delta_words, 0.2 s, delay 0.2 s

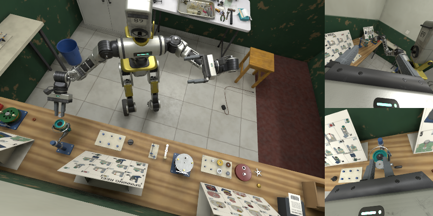R -484 916 382, -9 60 -80, -99 1 12, 23. L 191 615 512, -98 15 -10, -13 -19 97, 110. Base. Camera 1161, 10 89 44, 99 -11 0

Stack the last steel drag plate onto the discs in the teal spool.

R left 2 down 2 near 14 tipaway 0 close 2 L right 0 B500500500
